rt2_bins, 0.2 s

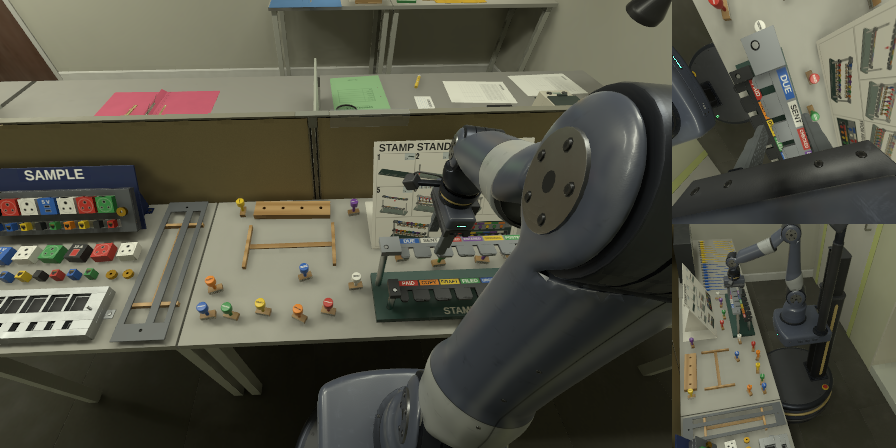R 394 -86 210, 0 2 -100, 100 -5 0, 50. Head -3 50. Camera 18 149 717, 64 -3 -77, -5 -100 0

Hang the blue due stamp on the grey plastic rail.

0 129 163 149 126 128 111 171 128 128
